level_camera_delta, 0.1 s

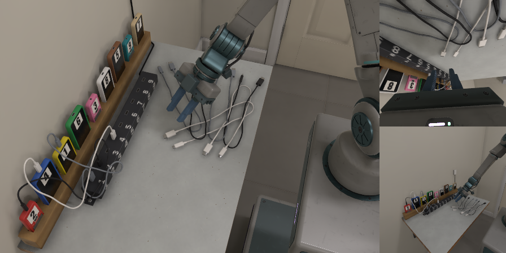R -38 804 623, -56 74 -37, 65 11 -76, 32. Base. Camera 891, 0 81 58, 100 1 0

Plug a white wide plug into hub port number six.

R492504495493515500500 B500500500
